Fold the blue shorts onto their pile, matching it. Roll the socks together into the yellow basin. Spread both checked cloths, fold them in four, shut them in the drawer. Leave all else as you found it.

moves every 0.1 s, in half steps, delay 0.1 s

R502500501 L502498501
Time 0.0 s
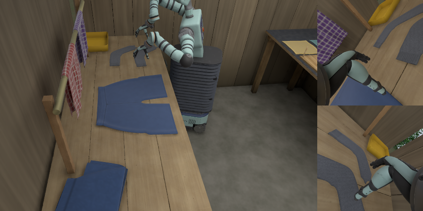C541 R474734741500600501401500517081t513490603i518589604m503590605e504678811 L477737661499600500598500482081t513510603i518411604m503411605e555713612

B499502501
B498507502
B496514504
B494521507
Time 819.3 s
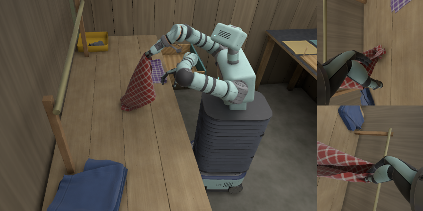C541 R492667543447571547434500425000t510535605i518539604m503541607e546660608 L525726561480585451593500463060t512497605i518424605m504424605e540672503

hold
hold
hold
hold
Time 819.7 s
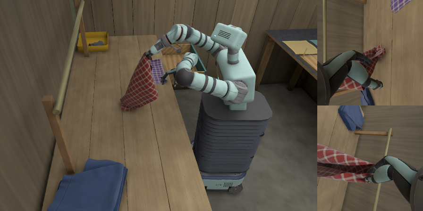C541 R492667543447571547434500425000t510535605i518539604m503541607e546660608 L525726561480585451593500463060t512497605i518424605m504424605e540672503

hold
hold
hold
hold
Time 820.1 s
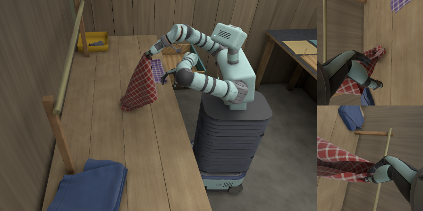C541 R492667543447571547434500425000t510535605i518539604m503541607e546660608 L525726561480585451593500463060t512497605i518424605m504424605e540672503

hold
hold
hold
hold
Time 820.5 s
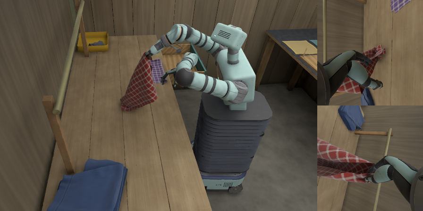C541 R492667543447571547434500425000t510535605i518539604m503541607e546660608 L525726561480585451593500463060t512497605i518424605m504424605e540672503

hold
hold
hold
hold
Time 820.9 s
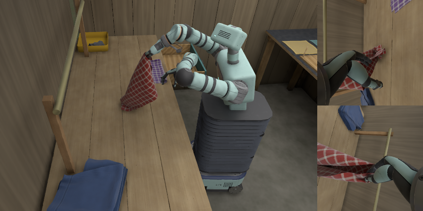C541 R492667543447571547434500425000t510535605i518539604m503541607e546660608 L525726561480585451593500463060t512497605i518424605m504424605e540672503

hold
hold
hold
hold
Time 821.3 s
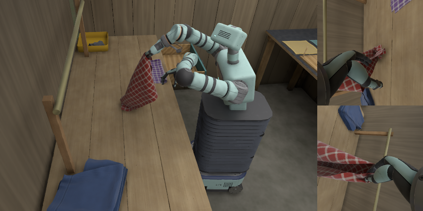C541 R492667543447571547434500425000t510535605i518539604m503541607e546660608 L525726561480585451593500463060t512497605i518424605m504424605e540672503

hold
hold
hold
hold
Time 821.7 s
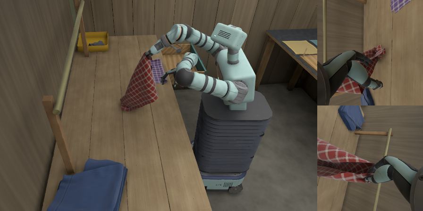C541 R492667543447571547434500425000t510535605i518539604m503541607e546660608 L525726561480585451593500463060t512497605i518424605m504424605e540672503

hold
hold
hold
hold
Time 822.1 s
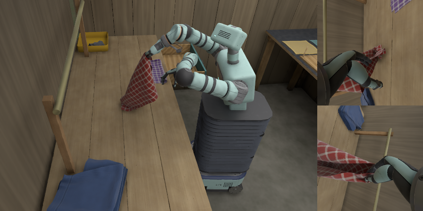C541 R492667543447571547434500425000t510535605i518539604m503541607e546660608 L525726561480585451593500463060t512497605i518424605m504424605e540672503

hold
hold
hold
hold
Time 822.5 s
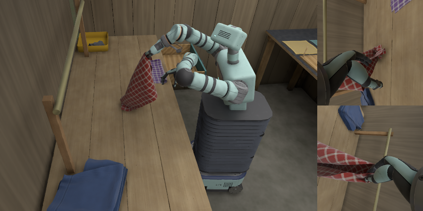C541 R492667543447571547434500425000t510535605i518539604m503541607e546660608 L525726561480585451593500463060t512497605i518424605m504424605e540672503

hold
hold
hold
hold
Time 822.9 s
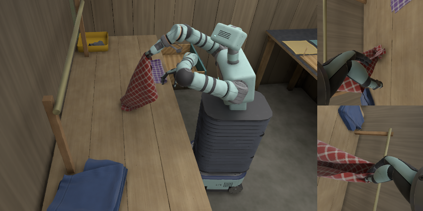C541 R492667543447571547434500425000t510535605i518539604m503541607e546660608 L525726561480585451593500463060t512497605i518424605m504424605e540672503

hold
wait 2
Re500500500 Le511470504
Le523444513
Le531432515
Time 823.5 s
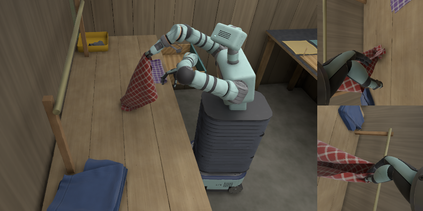C541 R492667543447571547434500425000t510535605i518539604m503541607e546660608 L524726561480585450593500463060t512497605i518424605m504424605e542666504

Le533436518
L498498499501496503500e525454516
L492494498501492507500
L486494497500486512500
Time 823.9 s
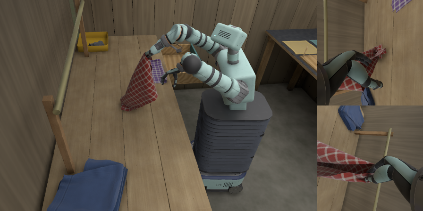C541 R492667543447571547434500425000t510535605i518539604m503541607e546660608 L523725561480584450594502466060t512497605i518424605m504424605e547656508

L481492497500482516500
L480490496499482518500
R502498501 L478490495499480518500
L477490492499480518500
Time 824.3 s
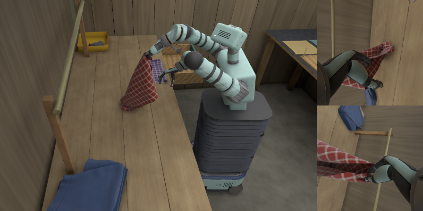C541 R492667543447571547434500425000t510535605i518539604m503541607e546660608 L518724560477582447597514480060t512497605i518424605m504424605e550653514

L477488492499480518500
L475488491498480520500
L475488491498482520500
L474486490498482517500
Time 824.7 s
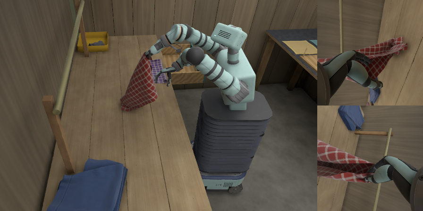C541 R492667543447571547434500425000t510535605i518539604m503541607e546660607 L512721558474578443596528494060t512497605i518424605m504424605e552651520

L470482488498482517500
L469482485495482518500
L470482484495482518500
L476484482498482517500
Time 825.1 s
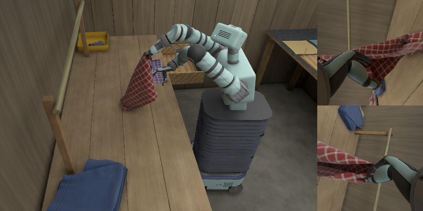C541 R492667543447571547434500425000t510535605i518539604m503541607e546660607 L505717554473573437592540507060t512497605i518424605m504424605e554650525

L480486482498484517500
L488490477497490510500e510492510
L492490468e515482497
L498492462499500502500e516478488
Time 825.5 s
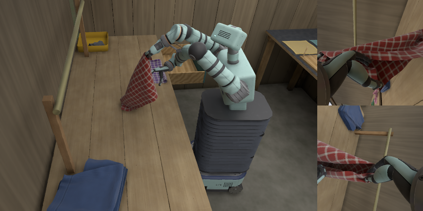C541 R492667543447571547434500425000t510535605i518539604m503541607e546660607 L501715549473570434588546513060t512497605i518424605m504424605e556648527

L501492462e512480482
L505494462
L509496464
L509496471
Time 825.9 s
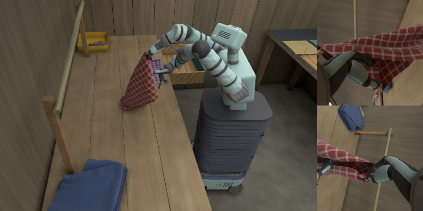C541 R492667543447571547434500425000t510535605i518539604m503541607e546660607 L502713540472569434587547513060t512497605i518424605m504424605e559644522

L509498480e494500474
L507498488
hold
hold
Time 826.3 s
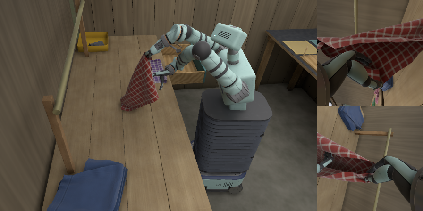C541 R492667543447571547434500425000t510535605i518539604m503541607e546660607 L503713537472570434587547513060t512497605i518424605m504424605e558643518

hold
hold
hold
hold
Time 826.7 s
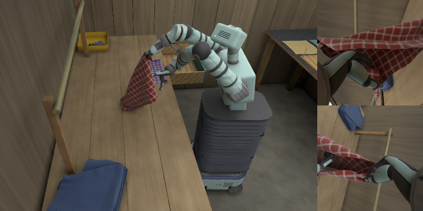C541 R492667543447571547434500425000t510535605i518539604m503541607e546660607 L503713537473569434587547513060t512497605i518424605m504424605e558643518

hold
hold
hold
hold
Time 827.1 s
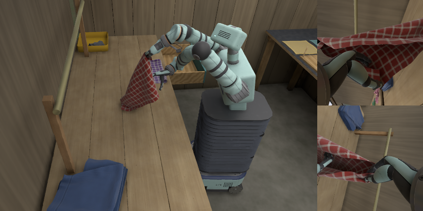C541 R492667543447571547434500425000t510535605i518539604m503541607e546660607 L503713537473569434587547513060t512497605i518424605m504424605e558643518

hold
hold
hold
hold
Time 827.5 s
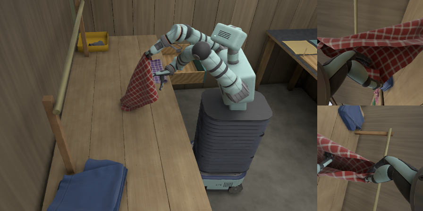C541 R492667543447571547434500425000t510535605i518539604m503541607e546660607 L503713537473569434587547513060t512497605i518424605m504424605e558643518

hold
hold
hold
hold
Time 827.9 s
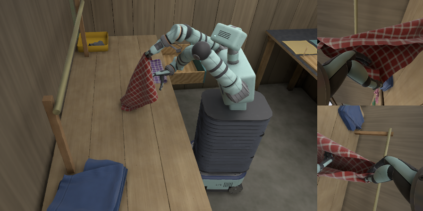C541 R492667543447571547434500425000t510535605i518539604m503541607e546660607 L503713537473569434587547513060t512497605i518424605m504424605e558643518

hold
hold
hold
hold
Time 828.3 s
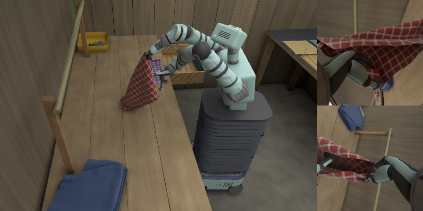C541 R492667543447571547434500425000t510535605i518539604m503541607e546660607 L503713537473569434587547513060t512497605i518424605m504424605e558643518

hold
L500500496t500499500i500502500m500502500
L499500493t500494500i500508500m500507500
L500498491t500489500i500512500m500512500
L501498489t500489500i500510500m500511500
L501500489t500496500i500505500m500505500
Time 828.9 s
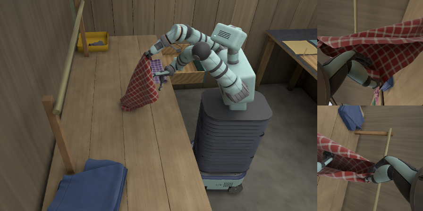C541 R492667543447571547434500425000t510535605i518539604m503541607e546660607 L502713536473570434587547513044t512490605i518433605m504433605e558643517

L500500491t500497500i500503500m500503500
L500500491t500501500i500501500m499500500
L501500489t501492499i500506499m500503500
L501500489t500498500i500501500m500501500
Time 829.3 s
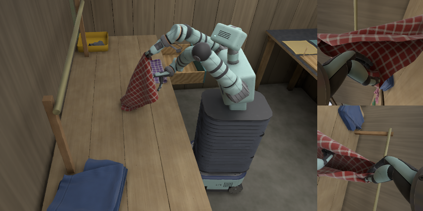C541 R492667543447571547434500425000t510535605i518539604m503541607e546660607 L502713533473570434587547513037t513487605i518437605m503437605e558643515

L500498491t500493499i500504500m500502500
L501498494t500501500i500497500m500499500
L502500496
L502500496i500497500
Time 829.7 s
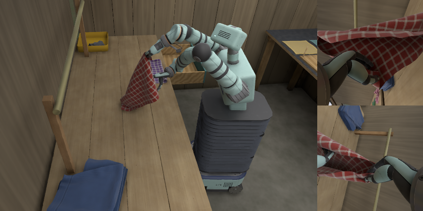C541 R492667543447571547434500425000t510535605i518539604m503541607e546660607 L502713532473570434587547513031t513482604i518439605m503438605e558643513

hold
hold
hold
hold
L505500498500496500500
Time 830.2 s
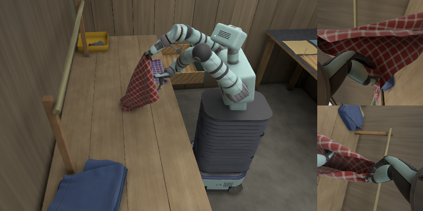C541 R492667543447571547434500425000t510535605i518539604m503541607e546660607 L502713531473570434587547513034t513484604i518437605m503437605e558643513

L508500493500490500500
L510498490500488500500
L509498491500488500500
L509498491500488500500
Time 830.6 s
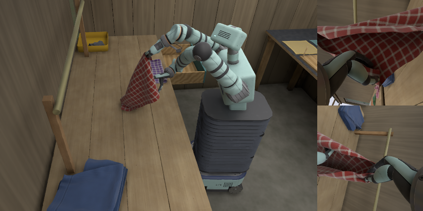C541 R492667543447571547434500425000t510535605i518539604m503541607e546660607 L503713529478570432586547520034t513484604i518437605m503437605e559642515

L509500491500488500500
L509500491500488500500
L509500491500490500500
L507500495500494500500
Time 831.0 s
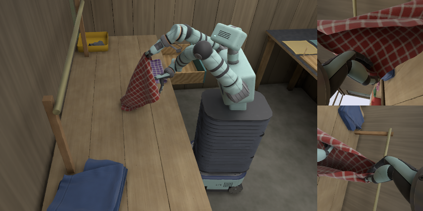C541 R492667543447571547434500425000t510535605i518539604m503541607e546660607 L505713527484570430584547527034t513484604i518437605m503437605e560642517

hold
hold
hold
hold
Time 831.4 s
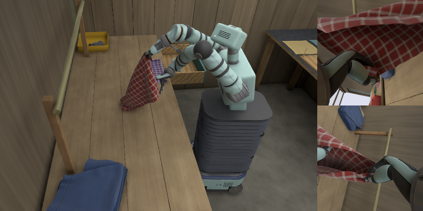C541 R492667543447571547434500425000t510535605i518539604m503541607e546660607 L505713527485570430584546528034t513484604i518437605m503437605e560642518

hold
hold
hold
hold
